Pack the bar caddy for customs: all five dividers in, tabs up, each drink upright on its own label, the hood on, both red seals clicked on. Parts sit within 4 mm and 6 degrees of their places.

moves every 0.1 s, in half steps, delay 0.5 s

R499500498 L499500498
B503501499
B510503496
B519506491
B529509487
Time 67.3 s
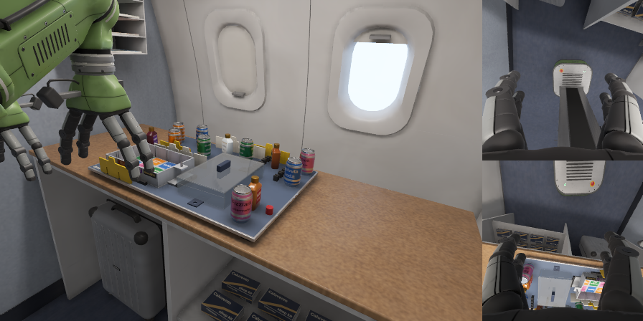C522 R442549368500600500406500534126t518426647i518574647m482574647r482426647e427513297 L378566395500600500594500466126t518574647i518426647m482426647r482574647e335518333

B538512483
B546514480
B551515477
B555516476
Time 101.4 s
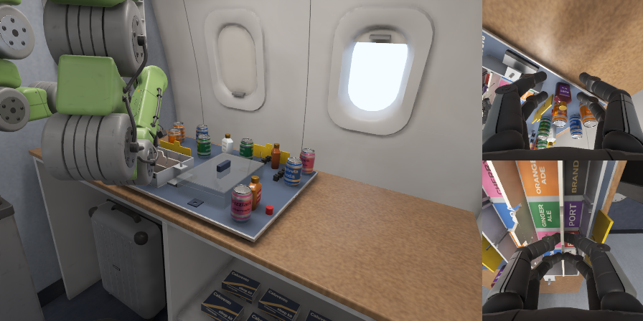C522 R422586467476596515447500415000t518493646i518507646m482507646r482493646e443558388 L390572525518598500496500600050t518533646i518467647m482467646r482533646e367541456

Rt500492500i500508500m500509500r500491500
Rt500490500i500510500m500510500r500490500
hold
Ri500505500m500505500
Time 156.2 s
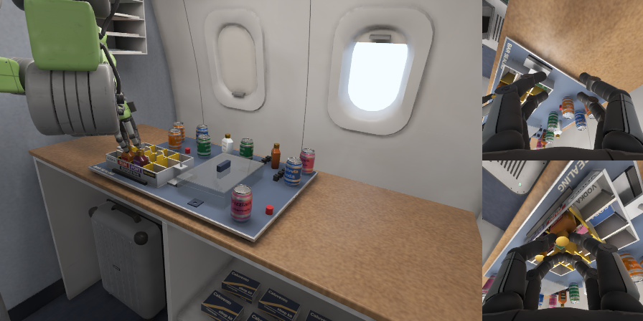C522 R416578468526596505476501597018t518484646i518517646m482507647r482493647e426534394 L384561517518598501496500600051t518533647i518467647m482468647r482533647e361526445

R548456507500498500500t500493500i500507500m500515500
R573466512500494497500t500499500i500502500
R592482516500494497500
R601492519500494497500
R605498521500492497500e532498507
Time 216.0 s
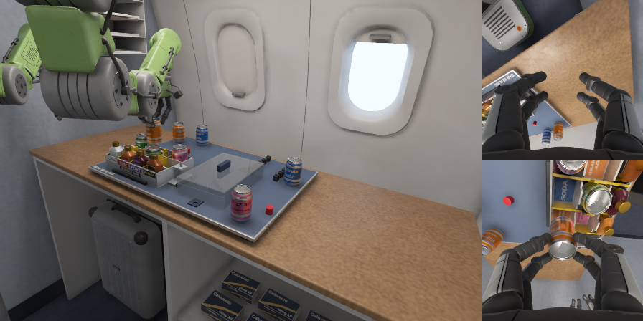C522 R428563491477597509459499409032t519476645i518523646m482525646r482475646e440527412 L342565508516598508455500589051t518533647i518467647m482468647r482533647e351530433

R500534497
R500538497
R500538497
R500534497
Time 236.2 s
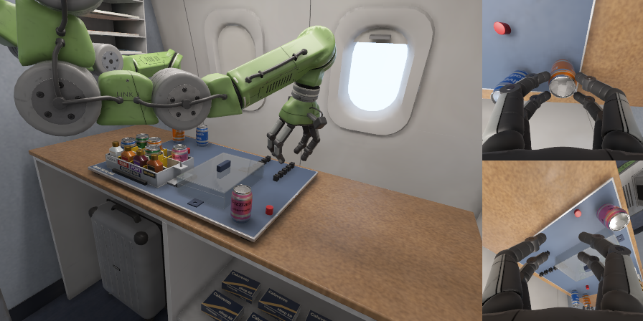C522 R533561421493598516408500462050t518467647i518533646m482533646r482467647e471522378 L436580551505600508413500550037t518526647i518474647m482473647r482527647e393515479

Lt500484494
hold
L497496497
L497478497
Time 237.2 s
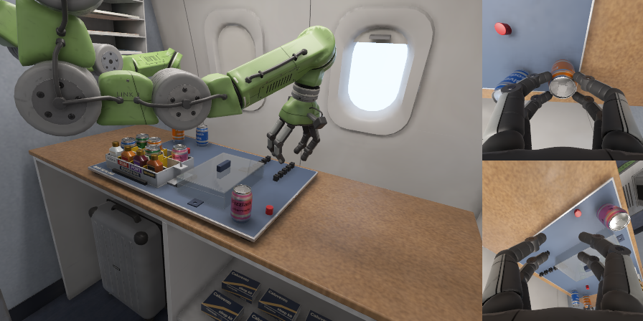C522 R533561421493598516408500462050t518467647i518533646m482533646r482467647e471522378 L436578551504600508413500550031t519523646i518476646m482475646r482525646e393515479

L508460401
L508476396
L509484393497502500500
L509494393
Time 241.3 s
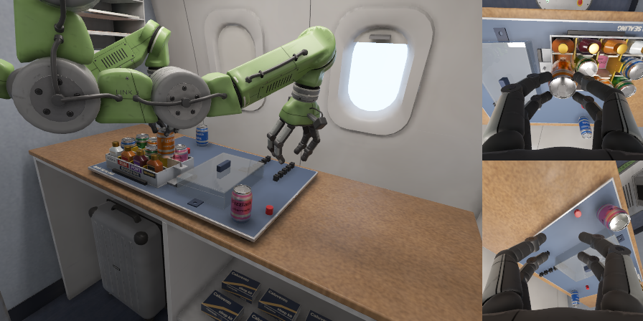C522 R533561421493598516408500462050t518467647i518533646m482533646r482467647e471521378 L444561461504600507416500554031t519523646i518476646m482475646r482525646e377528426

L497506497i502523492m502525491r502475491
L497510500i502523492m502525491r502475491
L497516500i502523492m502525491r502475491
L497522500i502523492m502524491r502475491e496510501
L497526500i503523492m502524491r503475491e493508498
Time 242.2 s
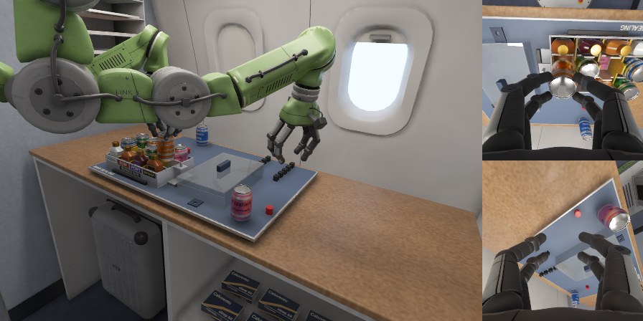C522 R533561421493598516408500462050t518467647i518533646m482533646r482467647e471521378 L444565461505600508416500554032t518524646i518476646m482475646r482525646e376531425

L497530500i503523492m503524491r503475491
L497522500i503523492m503525491r503475491
L497512500i503523492m503525491r503475491
L497504500i503523492m503525491r503475491
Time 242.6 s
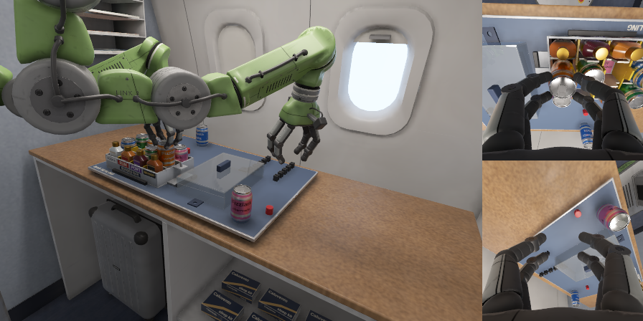C522 R533561421493598516408500462050t518467647i518533646m482533646r482467647e471521378 L444572461505600508416500554032t518524646i518476646m482475646r482525646e375534424

L497500500i503523492m503524491r503475491
Li503523492m503524491r503475491
Li503523492m503525491r503475491
Li503523492m503525491r503475491
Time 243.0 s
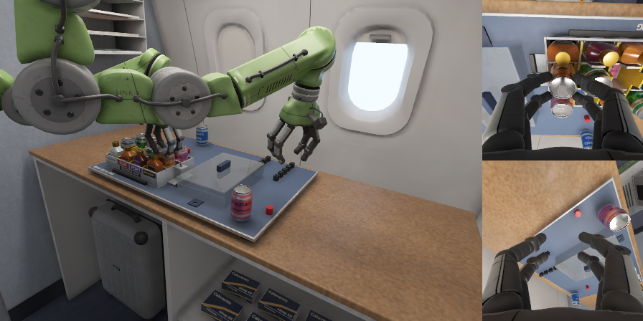C522 R533561421493598516408500462050t518467647i518533646m482533646r482467647e471521378 L444579461505600508416500554032t518524646i518476646m482475646r482525646e374538424

Li503523492m503525491r503475491
R504498486500504500500 Lt499491498i502513497m502514496r502486496
R517498462500510500500 L497500500t500499500i500501500m500501500r500499500
R532498436500516500500 Lt500501500i500499500m500499500r500501500
R545498417500522500500 L497502497t500501500i500499500m500499500r500501500
R550498408500524500500 L497498497t500502500i500499500m500499500r500502500
R552498403499526498500 L496488498t500503500i500498500m500499500r500502500
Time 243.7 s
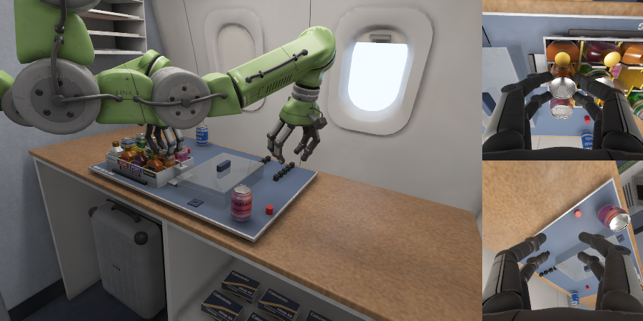C522 R533561421493598516408500462050t518467647i518533646m482533646r482467647e471521378 L444579461505600508416500554032t518524646i518476646m482475646r482525646e374538424

R549500409499524498500 L497476500t500509500i500492500m500493500r500508500
R542500420499522498500 L497464500t500509500i500490500m500490500r500509500
R532506436499516498500 L502460496499504498500i500492500m500492500r500506500
R520516459499510498500 L512464487500512500500i500496500m500497500
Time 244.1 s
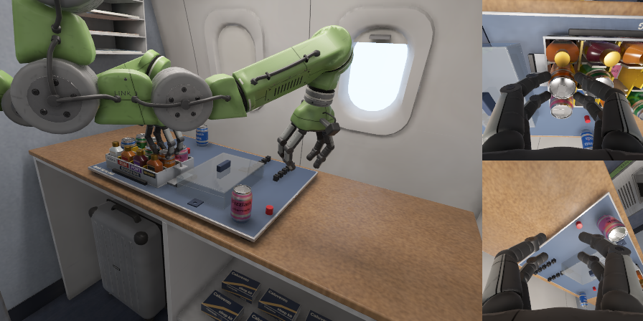C522 R540561409495598517404499473050t518467647i518533646m482533646r482467647e474521374 L444579461505600508416500554035t519525647i518474646m482472647r482527647e374538424

R509518479499506498500 L531474471500522500500
R504510492 L548486454500536500500
L559496442500546500500
L568498437500552500500
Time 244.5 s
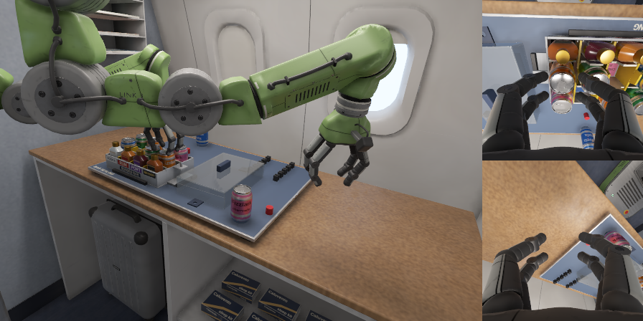C522 R552562389498598518400499490050t518467647i518533646m482533646r482467647e479520367 L444575461505600508416500554049t519533647i518468647m482467647r482533647e374536424

L571498432500554500500
L571498432499556498500
L571498432499556498500
L572498433499556498500
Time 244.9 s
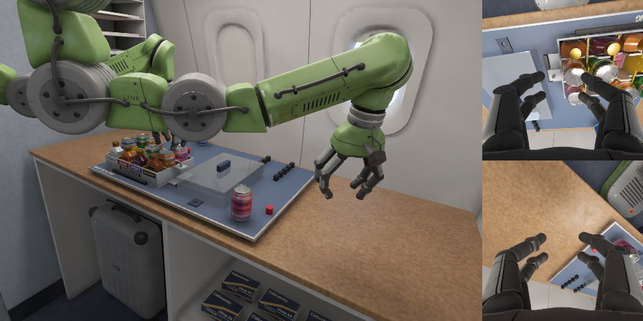C522 R555565383499598517400500496050t518467647i518533646m482533646r482467647e481522365 L451569455507600507426500567055t519536647i518464646m482464647r482535647e379532424

L571498432499554498500
L571498432499554498500
L571498432500556497500
L571498435500554497500e563466478
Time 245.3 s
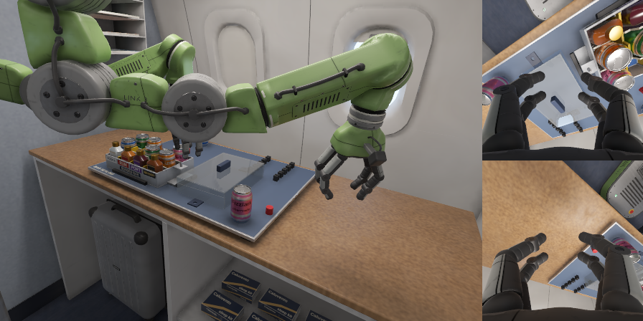C522 R555565383499598517400500496050t518467647i518533646m482533646r482467647e481522365 L466569441508600504458500591055t519536647i518464646m482464647r482535647e389530423

L568498437499550498500e561460479
L558498445499546498500e555462482
L548498454500538497500
L534496466499528496500
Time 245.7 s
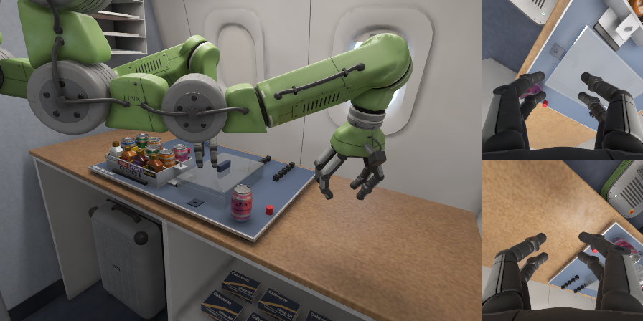C522 R555565383499599517400500496050t518467647i518533646m482533646r482467647e481522365 L482569426508600500498500600055t519536647i518464646m482464647r482535647e403525419

L520498478497518497500
L509498489499510498500
L502498496
hold
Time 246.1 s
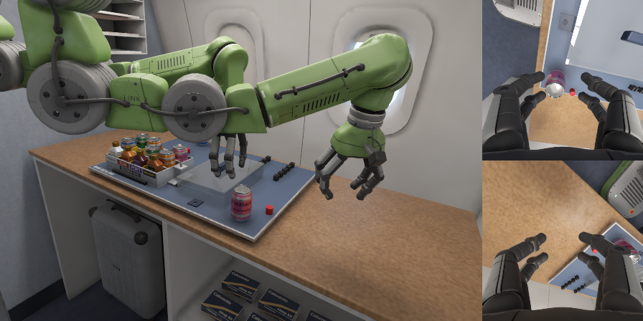C522 R555565383499599517400500496050t518467647i518533646m482533646r482467647e481522365 L497569413507600497536500593055t519536647i518464646m482464647r482535647e416517415

hold
R496498498 L497498500
hold
hold
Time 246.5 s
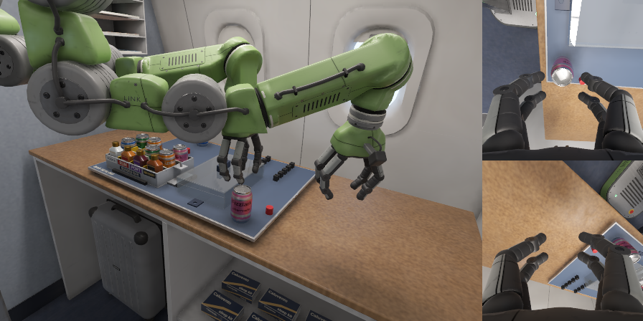C522 R555565383499598517400500496050t518467647i518533646m482533646r482467647e481522365 L503569407507600496550500587055t519536647i518464646m482464647r482535647e421513413

hold
hold
hold
R497496500
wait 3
L496512498t500495500i500505500m500505500r500495500
L496528498
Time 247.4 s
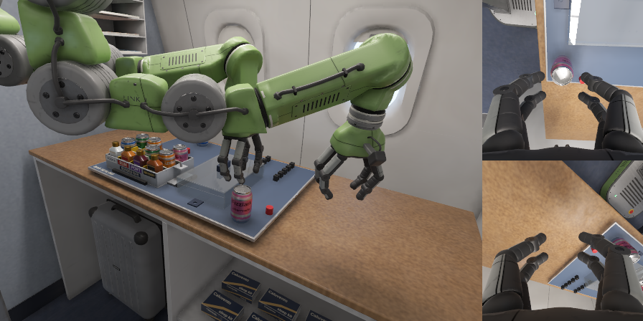C522 R555565383499598517400500496050t518467647i518533646m482533646r482467647e481522365 L503569407507600495550500587055t519536647i518464646m482464647r482535647e421513413

L497536497t500495500i500505500m500505500r500495500
L499536498t500495500i500505500m500505500r500495500
L499530498t500495500i500505500m500505500r500495500
L499522498t500495500i500505500m500505500r500495500
L499514498t500495500i500505500m500505500r500495500
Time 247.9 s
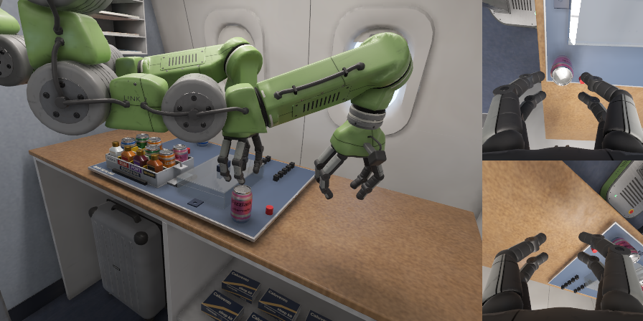C522 R555565383499598517400500496050t518467647i518533646m482533646r482467647e481522365 L503570407507600495550500587054t519535647i518465646m482465647r482535647e421514413

L497506500t499500500i500505500m500501500r500499500
Lt500496499i500506499m500506499r500494499
Lt500489496i500515495m500516495r500485495
Lt500482494i500523491m500525491r500476491
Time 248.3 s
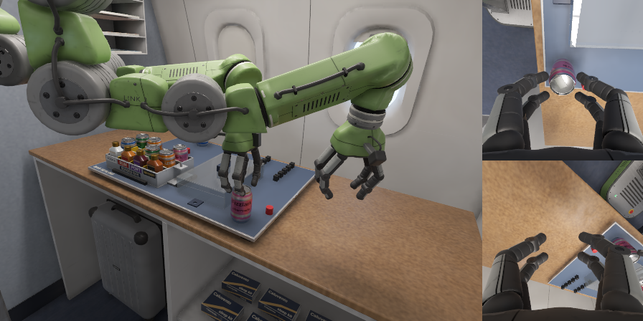C522 R555565383499598517400500496050t518467647i518533646m482533646r482467647e481522365 L503578407507600496550500587041t519528647i518471647m482471647r482529647e421517413

Lt500485495i500520493m500521493r500478492
Lt500489497i500516495m500516495r500483495
hold
hold
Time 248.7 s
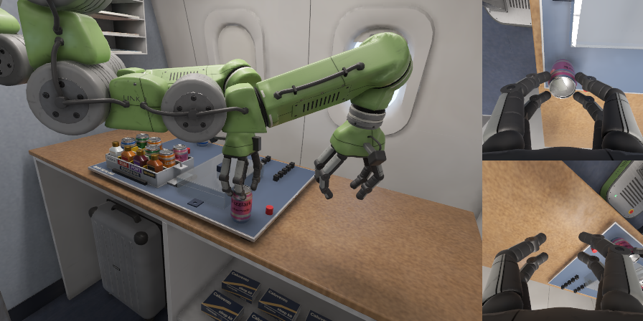C522 R555565383499598517400500496050t518467647i518533646m482533646r482467647e481522365 L504580407507600495550500587036t518526647i518474647m482473647r482526647e421518413

L497496500
L497478500
L496452501
L491428505502498499500t499487496i500518494m500519494r500480493
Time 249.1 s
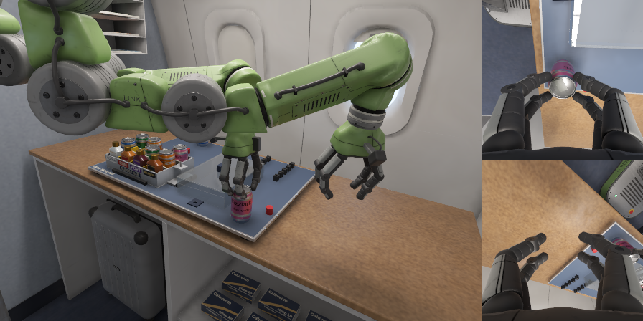C522 R555565383499598517400500496050t518467647i518533646m482533646r482467647e481522365 L504580407507600495550500587032t519524646i518476646m482475646r482525646e421518413

L481414511502492499500t499488496i500517495m500517495r500481494
R494498500 L463412524500484500500t499487496i500519494m500520494r500479493
L447420540500474500500t500485495i500522492m500522492r500477492
L430440554498466501500t500484494i500523491m500524491r500476491
Re503502500 L421460562500462503500e444500524
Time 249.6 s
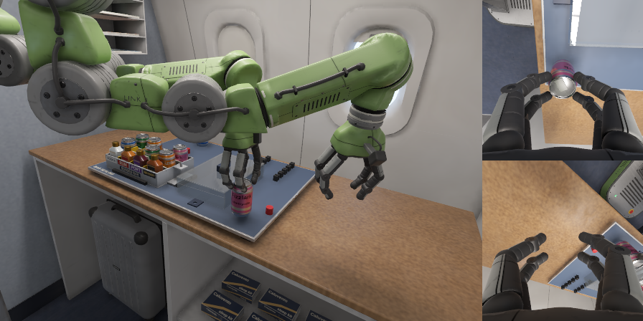C522 R555565383499598517400500496050t518467647i518533646m482533646r482467647e481522365 L503574407508600496550500587032t519524646i518476646m482475646r482525646e421516413

Re503504500 L418478567500458503500m500523492e439504523
L416488568500456503500
L414498568500456503500
L414500568501458502500
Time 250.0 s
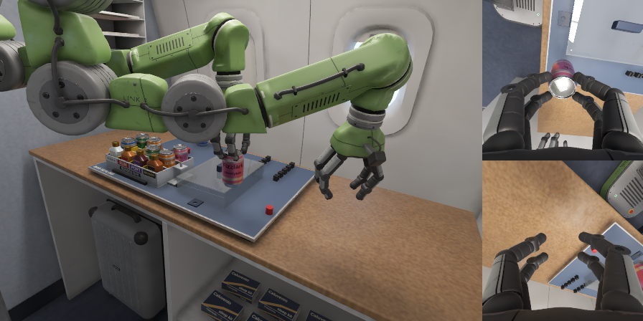C522 R555565383499598517400500496050t518467647i518533646m482533646r482467647e481522365 L495557414509600497536499593032t519523646i518476646m482475646r482525646e415513415

L414500568501458502500
L412498570501456504500e445518513
Re500492500 L412500570501456504500e449522512
L415500570500456503500
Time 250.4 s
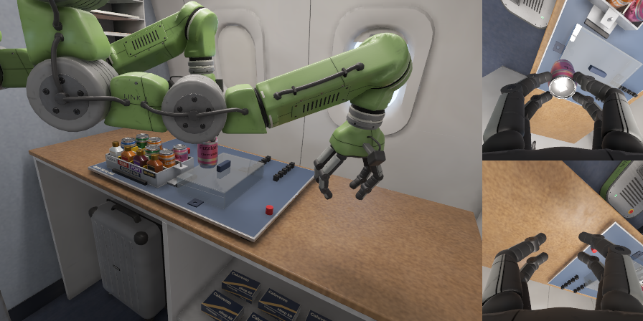C522 R555565383499598517400500496050t518467647i518533646m482533646r482467647e481523365 L478552428510600499506500600031t519523646i518476646m482475646r482525646e401515420

L416498571500456503500
L419500574500456503500
L430500581501456502500
L439500589501454502500
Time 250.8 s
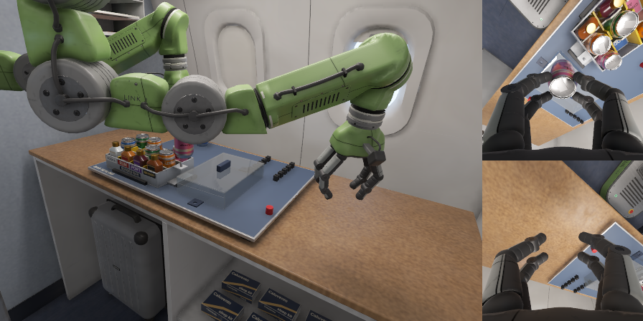C522 R555565383499598517400500496050t518467647i518533646m482533646r482467647e481523365 L460552443509600502474500597031t519523646i518476646m482475646r482525646e387520423

L439500592501456502500
L434502583500460503500
L425506551501466502500
R496496498 L422514514501476502500
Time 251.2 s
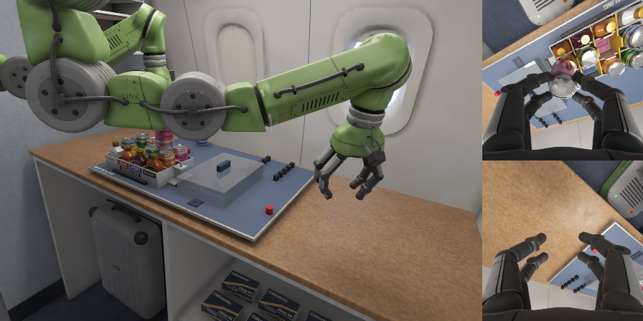C522 R555565383499598517400500496050t518467647i518533646m482533646r482467647e481522365 L443552459507600504445501583031t519523646i518476646m482475646r482525646e376522425

L436524496501484502500
L461532494500492500500
L482530497500496500500
L494522500
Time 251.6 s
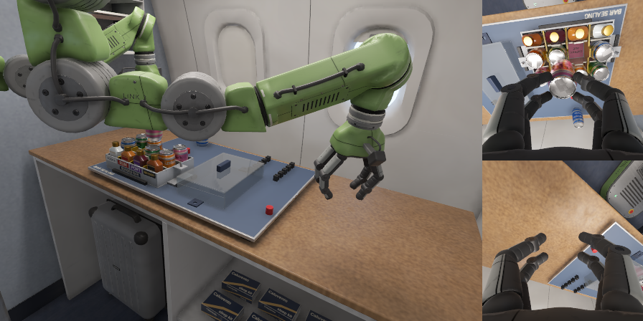C522 R555565384499598517400500496050t518467647i518533646m482533646r482467647e481522365 L430553477505600506422501562031t519523646i518476646m482475646r482525646e373523429

L500512500
hold
L496500498
hold
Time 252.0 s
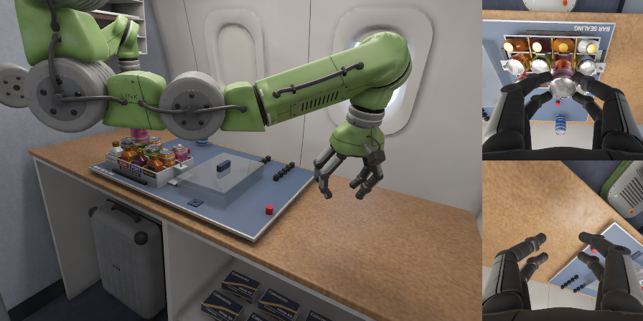C522 R554565383499598517400500496050t518467647i518533646m482533646r482467647e481522365 L418559477505600506416501554031t519523646i518476646m482475646r482525646e366528425

hold
L497498500
hold
Lt499485495i501523492m501523492r501476491
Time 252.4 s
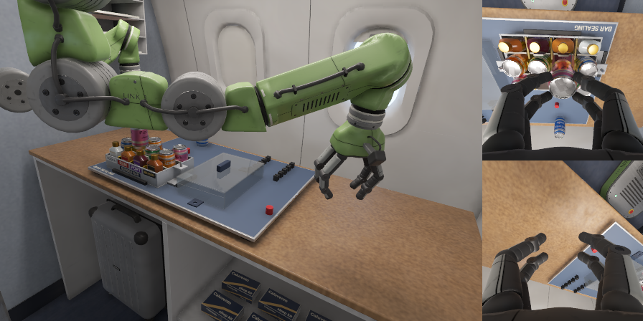C522 R555565384499599517400500496050t518467647i518533646m482533646r482467647e481522365 L419561477504600507415500553031t519523646i518476646m482475646r482525646e365530424

hold
L496498501
L495500504500500497500
L497506503i501523492m501523492r501476491
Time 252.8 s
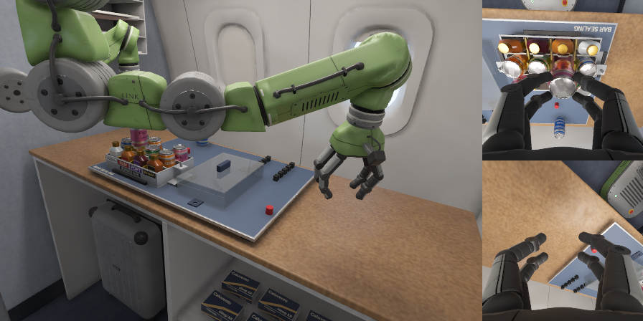C522 R555565383499598517400500496050t518467647i518533646m482533646r482467647e481522365 L418561477504600507415500553031t519523646i518476646m482475646r482525646e365531424

L497510500i501523492m501523492r501476491
L499514498i501523492m501523492r501476491
L499520498i501523492m501523492r501476491
Re500502500 L496524498i501523492m501523492r501476491e495510494
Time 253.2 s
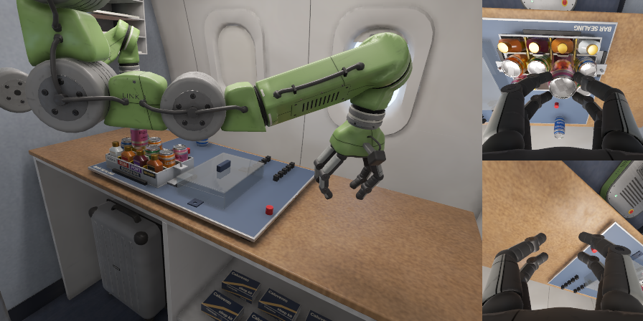C522 R555565383499598517400500496050t518467647i518533646m482533646r482467647e481522365 L418561478505600507415500553031t519523646i518476646m482475646r482525646e365531424

L496528498i501523492m501523492r501476491e492506494
L497534500i501523492m501523492r501476491e494510492
L497538500i501523492m501523492r501476491e492514491
Re501500502 L497538500i501523492m501523492r501476491e495520494
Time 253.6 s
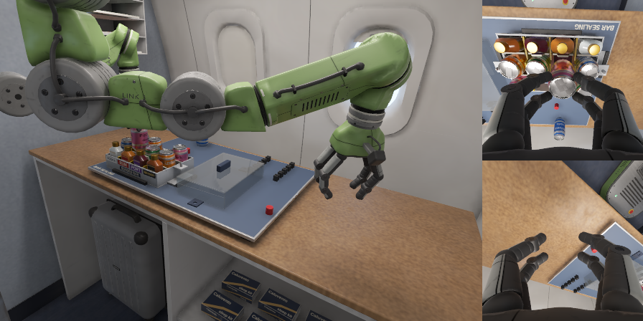C522 R555565383499598517400500496050t518467647i518533646m482533646r482467647e481522365 L418564478505600506415501553031t519523646i518476646m482475646r482525646e365533424

Re500496500 L497534500i501523492m502523492r501476491e496520495
L497524500i502523492m502523492r502476491
L497514500i502523492m502523492r502476491
L497508500i502523492m502523492r502476491
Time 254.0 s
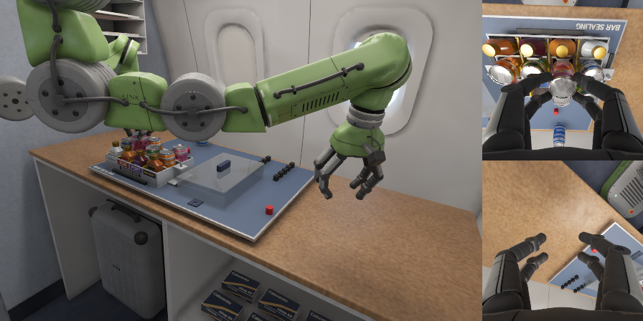C522 R555565383499598517400500496050t518467647i518533646m482533646r482467647e481522365 L418571478505600507415501553031t519523646i518476646m482475646r482525646e364535423

L497502500i502523492m502523492r502476491
Li502523492m502523492r502476491
Li502523492m502523492r502476491
Li502523492m502523492r502476491
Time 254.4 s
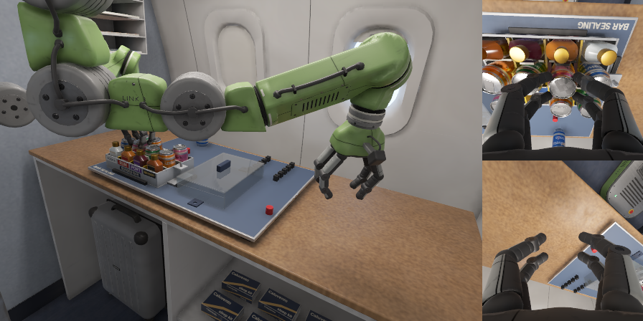C522 R555565383499599517400500496050t518467647i518533646m482533646r482467647e481522365 L418578478505600506415501553031t519523646i518476646m482475646r482525646e363539422

Li502523492m502523492r502476491
L499500498t499488496i501518494m501518495r501481494
Lt500496499i500506499m500506499r500493499
L496502498t500501500i500499500m500499500r500501500
Lt500501500i500499500r500501500
L496500498t500502500i500499500m500499500r500502500
L497492500t500502500i500498500m500499500r500502500
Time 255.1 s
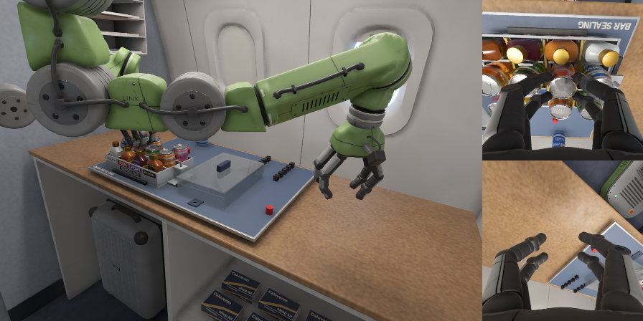C522 R555565383499598517400500496050t518467647i518533646m482533646r482467647e481522365 L418579478505600507415501553031t519523646i518476646m482475646r482525646e362540422

L497480500t500507500i500495500m500495500r500506500
L497468500t499511500i500490500m500490500r500509500
L500462503t499508500m500493500
L509468516502504499500i500495500
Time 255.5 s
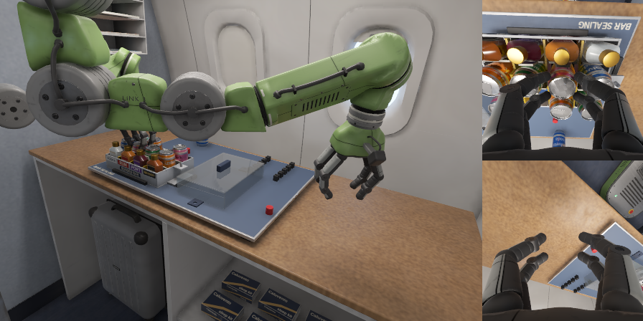C522 R555565383499598517400500496050t518467647i518533646m482533646r482467647e481522365 L418579478505600507415501553035t519525646i518474646m482473646r482526646e362540422

L520476536503506497500r500502500
L536486558503508497500
L546496576506510498500
L553500587507512496500
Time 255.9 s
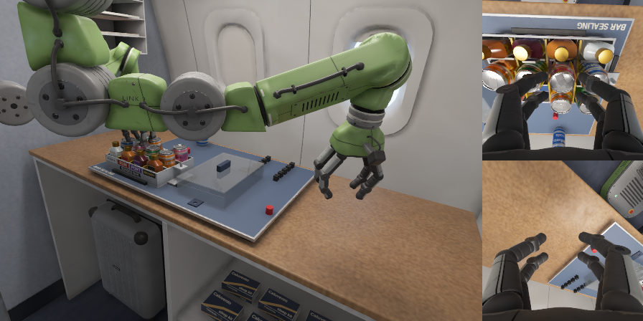C522 R555565383499598517400500496050t518467647i518533646m482533646r482467647e481522365 L418575478505600507415501553051t519534646i518467646m482466647r482533646e363538422

L554498588506512495500
L555498590508512494500
L555498590508512494500
L555498590508512494500
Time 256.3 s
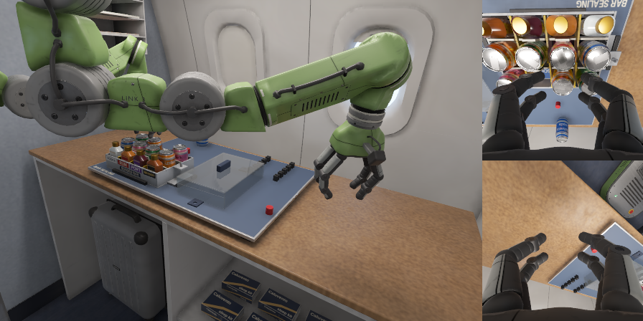C522 R555565383499598517400500496050t518467647i518533646m482533646r482467647e481522365 L425570487507599508418501557055t518535646i518464646m482464647r482536646e369535429

L555498590509512492500
L555498590509512492500e542458562
Re501494502 L554498588508512494500e543452563
L549496579508512494500
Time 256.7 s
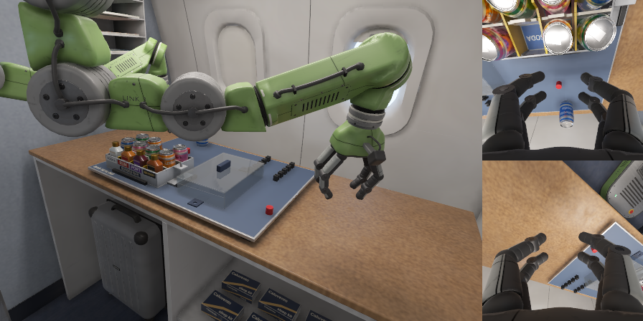C522 R555565383499599517400500496050t518467647i518533646m482533646r482467647e481522365 L437571507510599511424501565055t518535646i518464646m482464647r482536646e380533443

L541498567508510494500
L531496552506508495500
L521498537
L511498522502502496500
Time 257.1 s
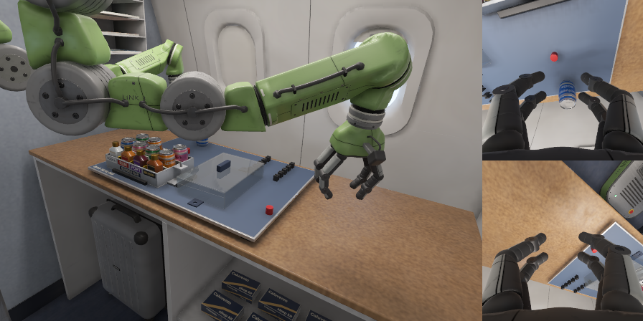C522 R555565383499599517400500496050t518467647i518533646m482533646r482467647e481522365 L450570527515598514430500571055t518535646i518464646m482464647r482536646e391526458

L503500510
hold
hold
hold
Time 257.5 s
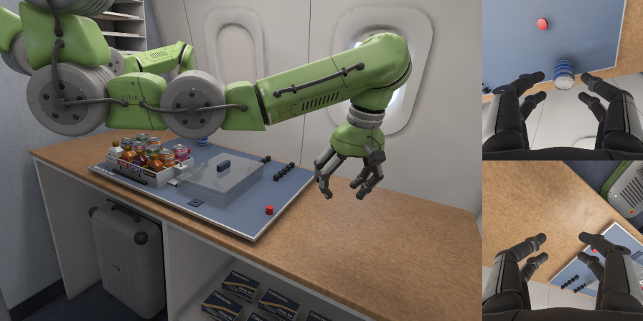C522 R555565383499598517400500496050t518467647i518533646m482533646r482467647e480521365 L459570540518597516435500576055t518535646i518464646m482464647r482536646e398516469

L500512500502500499500t500496500i500505500m500505500r500495500
L504526502
L505534503t500496500m500505500r500495500
L505534506t500496500i500505500m500505500r500495500
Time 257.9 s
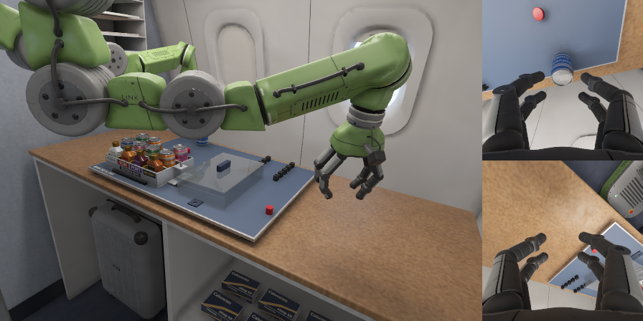C522 R555565383499598517400500496050t518467647i518533646m482533646r482467647e480521365 L460571543520597516436500577055t518535646i518464646m482464647r482536646e400513472

L504530505t500496500i500505500m500505500r500495500
L501522504t500496500m500505500r500495500
L498512501t500496500i500504500m500505500r500495500
L497506500t500501500i500504500m500499500r500495500
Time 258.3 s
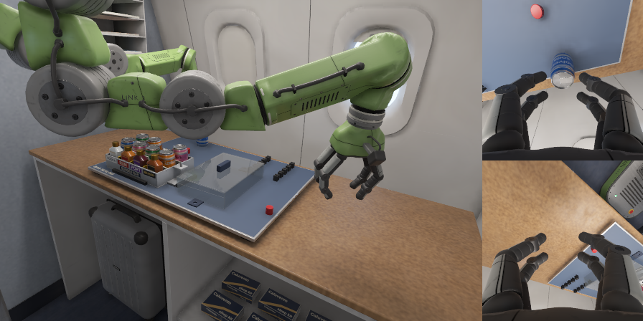C522 R555565383499598517400500496050t518467647i518533646m482533646r482467647e480521365 L461574543520597517436500577048t518532646i518468646m482468647r482532646e400514472

Lt500498500m500504499r500496499
Lt500491498i500513497m500514496r500487496
Lt500484495i500521493m500523492r500479492
Lt500483494i500524491m500525491r500475491
